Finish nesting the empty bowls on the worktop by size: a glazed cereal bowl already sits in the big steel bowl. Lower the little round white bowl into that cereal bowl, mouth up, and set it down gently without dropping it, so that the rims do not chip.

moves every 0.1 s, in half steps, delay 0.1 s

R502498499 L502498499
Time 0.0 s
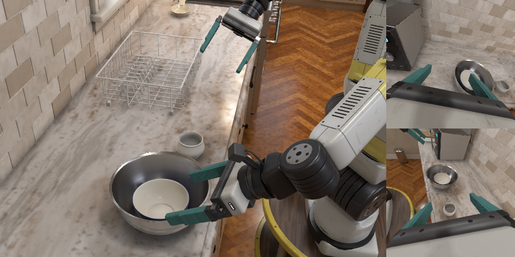C537 R524655530451563440413466535110e632592530 L500662399424557531536497593110e615591430

R499508496499504498500
R491522490500508494500
R485540486501516489500
R480558483502524485500
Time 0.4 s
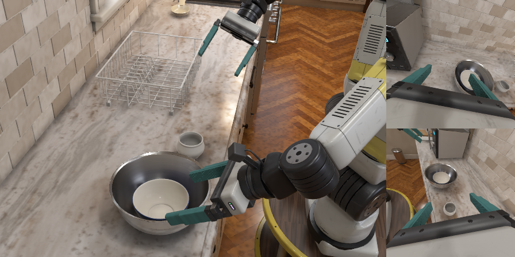C537 R522660528450565443414470541110e632592529 L500662399424557531536497593110e615591430

R481564485503528482500
R485566486502528480500
R488564487502528480500
R488562489502530480500
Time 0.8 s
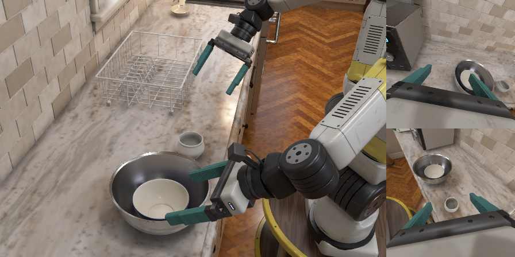C537 R518673526449572453420480556110e630592529 L500662399424557531536497593110e615591430

R489562491502530480500
R489564491502528480500
R487564491502528480500
R489566491502530479500
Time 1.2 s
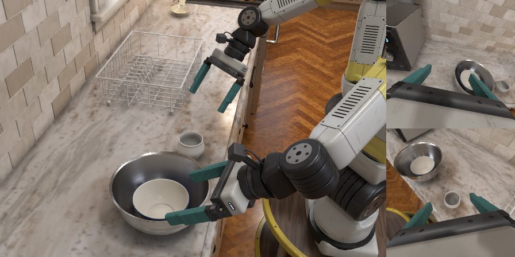C537 R514689523453582467434492574110e622592530 L500662399424557531536497593110e615591430

R486566490502530480500
R484568488503528482500
R484558490502522485500
R487542491502512491500
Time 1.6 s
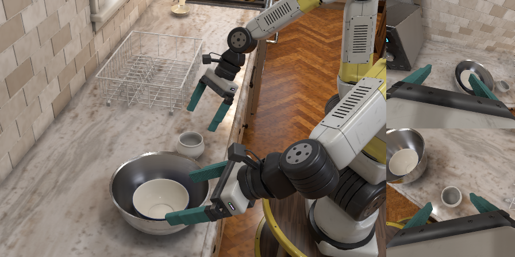C537 R511703521459588476448499586110e613592531 L500662399424557531536497593110e615591430

R494524494501506496500
hold
hold
hold
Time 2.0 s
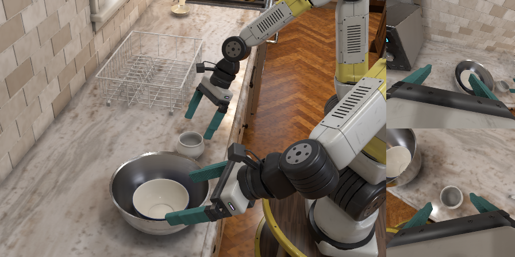C537 R509707520461589478452500588110e606593531 L500662399424557531536497593110e615591430

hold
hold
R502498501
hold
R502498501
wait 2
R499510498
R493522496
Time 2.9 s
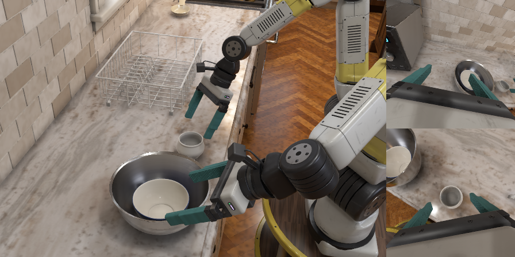C537 R509708520461589478452500588110e606593532 L500662399424557531536497593110e615591430

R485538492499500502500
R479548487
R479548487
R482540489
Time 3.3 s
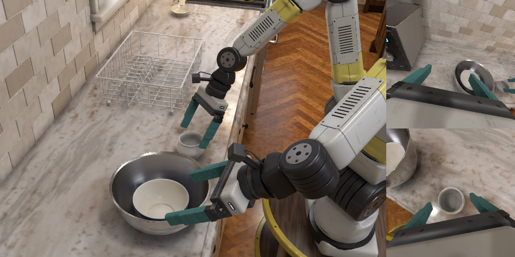C537 R505716518460589478452500588110e598595533 L500662399424557531536497593110e615591430

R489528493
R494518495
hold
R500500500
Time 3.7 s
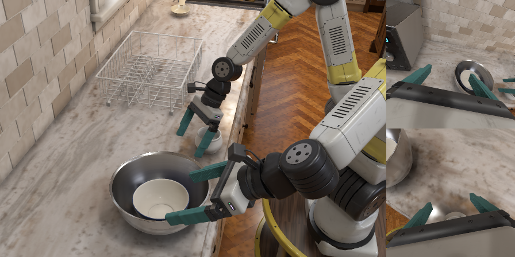C537 R503722516460589478452500588110e590597534 L500662399424557531536497593110e615591430

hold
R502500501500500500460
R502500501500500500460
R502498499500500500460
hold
